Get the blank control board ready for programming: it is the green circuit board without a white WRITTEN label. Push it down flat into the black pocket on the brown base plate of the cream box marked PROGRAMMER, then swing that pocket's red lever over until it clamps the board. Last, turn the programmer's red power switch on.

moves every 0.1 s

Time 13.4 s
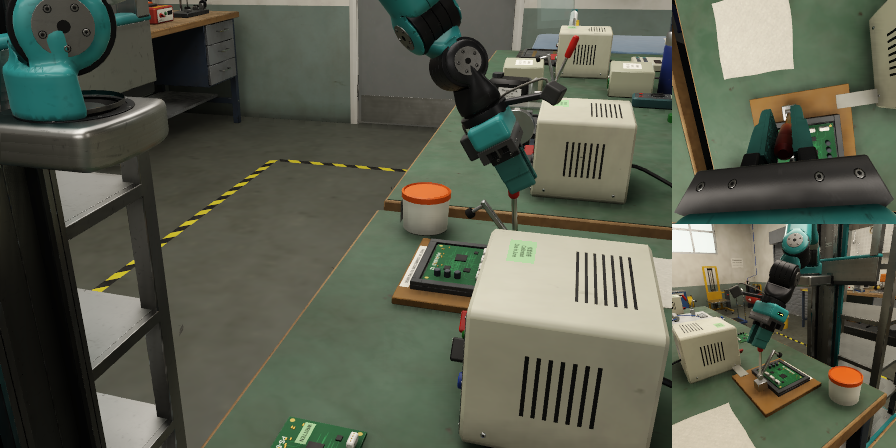C523 R566584490551584483468500405018e494481485

R471509510497500492500
R472512510497500492500
R475514509496500492500
R477516508497500492500
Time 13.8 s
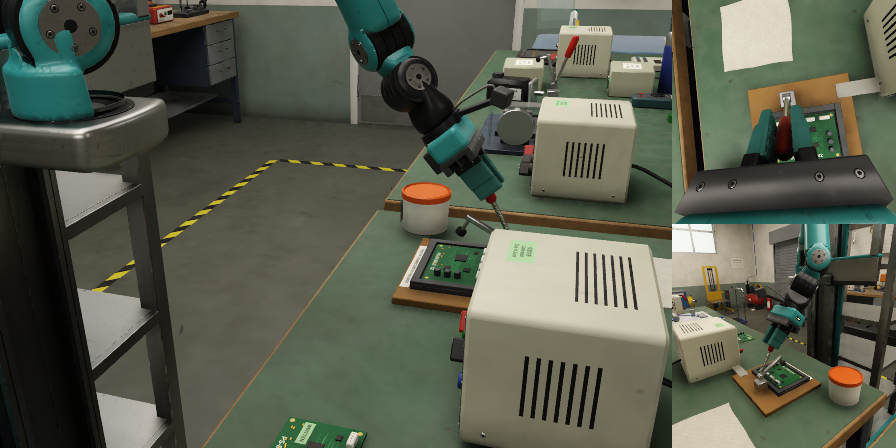C523 R555588493564574479468501405018e490483494

R480517507497500493500
R483517506497500494500
R486516505498500495500
R489513504499500497500
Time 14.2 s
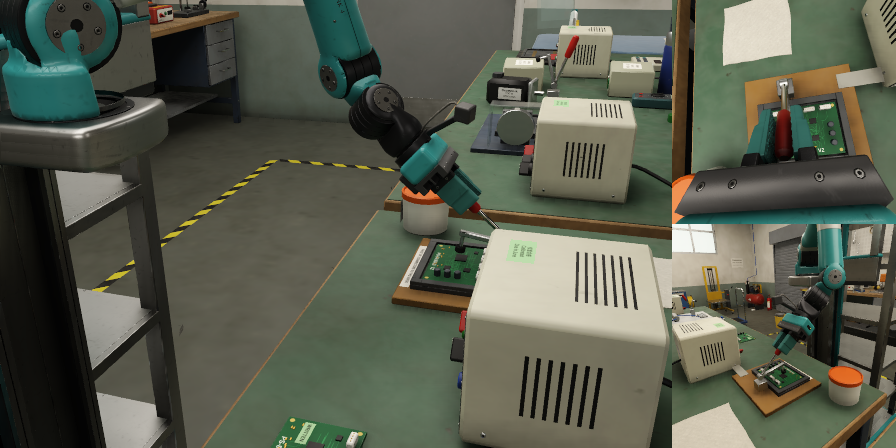C523 R549593495571566477469500405018e488492504

R498502501499500497500
hold
R499500501
hold
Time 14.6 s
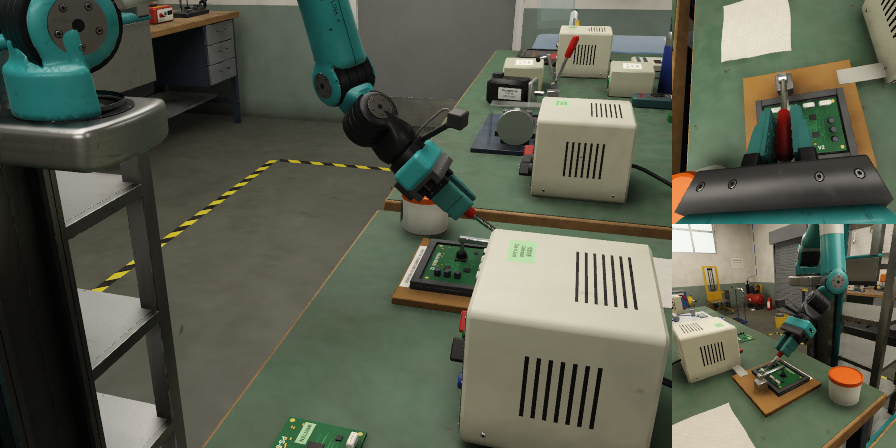C523 R548596496572565476469500405018e488493505

R499500501500500499522
hold
hold
hold
hold
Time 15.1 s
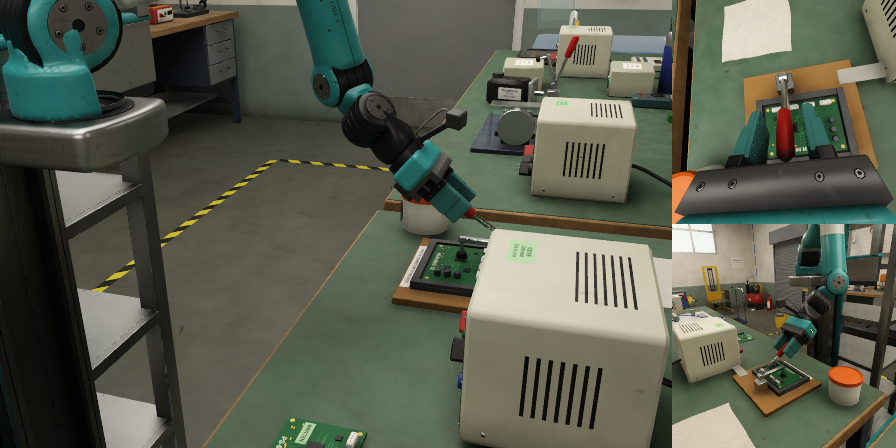C523 R547596496573564476469500405040e487493505

R498498500
R496495501
R492490503
R486487504
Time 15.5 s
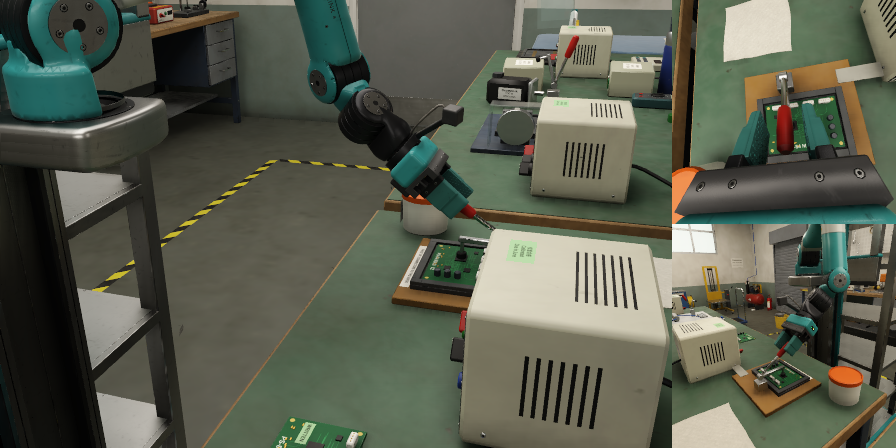C523 R546594496573564476469500405040e486491506

R475480503498501502500
R469478499496501504500
R475491483491502507500
R486509465487502510497
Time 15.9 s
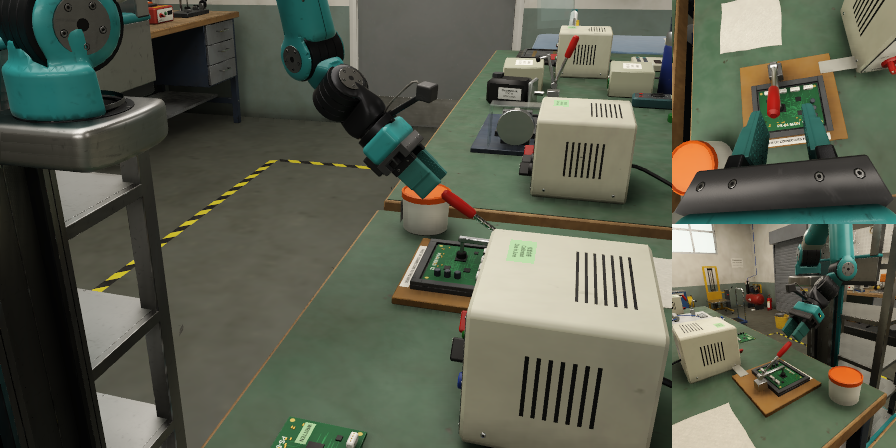C523 R535587494569566471468492406040e480483508

R493519456485503511500
R494520456485503511500
R495521457485503512500
R494521455485503513500
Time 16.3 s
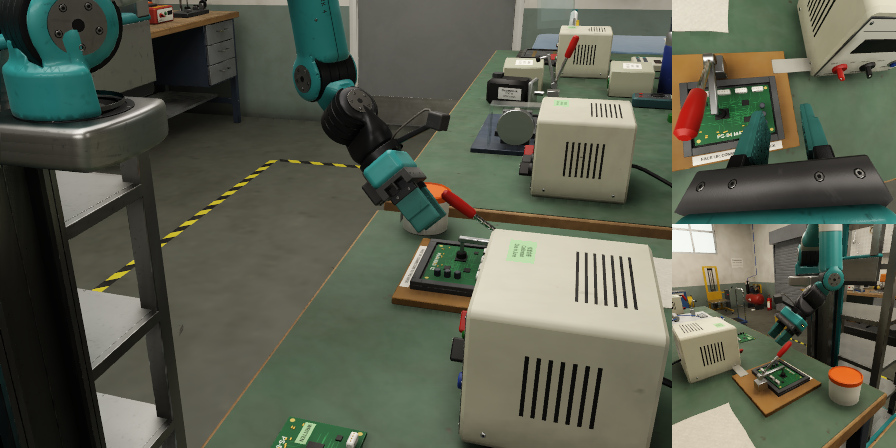C523 R532595475556568453467466412037e487490503

R494520456485503512500
R494520455484503512500
R495520456484502512500
R495520457485502511500
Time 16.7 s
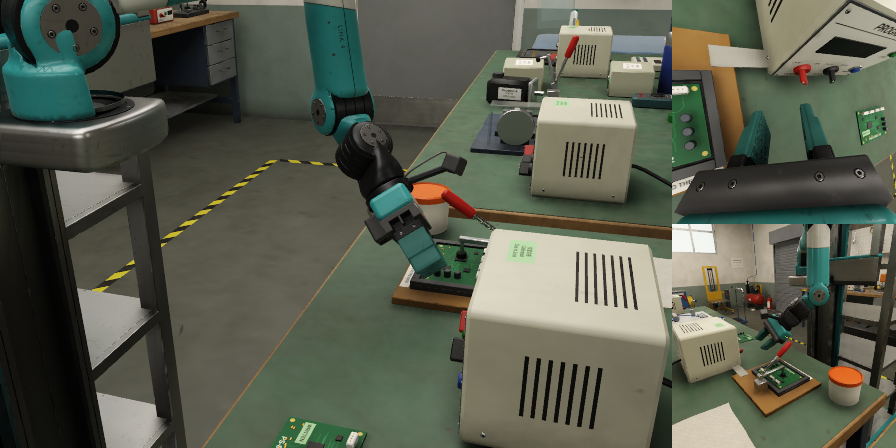C523 R530604456542564436473442424037e496501497

R499517463489502509500
R503515469492502506500
R508511477495501503500
R511510483
